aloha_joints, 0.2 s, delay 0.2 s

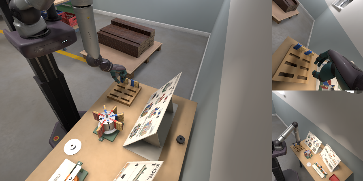R joints -24 60 -2 117 -56 -44 -15, 397 251 1015, 24 9 -97, -1 100 9, 21, tips 15 29 124, 23 65 125, 6 65 125, -10 40 66, -21 39 60. Torso joints 968. Base. Camera 925 -215 1625, -46 54 -71, 74 67 3
[-0.415, 1.049, -0.043, 2.037, -0.970, -0.770, -0.262, 0.22, 0.015, 0.029, 0.124, 0.023, 0.065, 0.125, 0.006, 0.065, 0.125, -0.010, 0.040, 0.066, -0.021, 0.039, 0.060, 0.968, 0.000, 0.000, 0.000]

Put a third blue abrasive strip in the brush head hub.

[-0.742, 1.126, -0.037, 1.947, -0.615, -0.766, -0.632, 0.22, 0.015, 0.029, 0.124, 0.023, 0.065, 0.125, 0.006, 0.065, 0.125, -0.010, 0.041, 0.066, -0.022, 0.039, 0.059, 0.968, 0.000, 0.000, 0.000]
